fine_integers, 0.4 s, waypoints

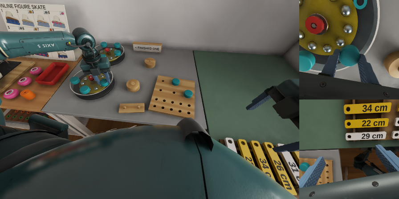R 303 -239 183, 0 1 -100, -93 -36 -1, 106. L 417 364 60, 0 0 -100, 46 -89 0, 39. Base. Head 17 54. Camera 99 21 467, 56 17 -81, 30 -96 0
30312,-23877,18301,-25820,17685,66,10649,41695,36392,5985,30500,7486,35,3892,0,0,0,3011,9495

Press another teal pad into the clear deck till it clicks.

30342,-23847,18362,-25824,17687,58,10649,41512,36367,6242,30492,7491,-113,42,1,6,2,2995,9490
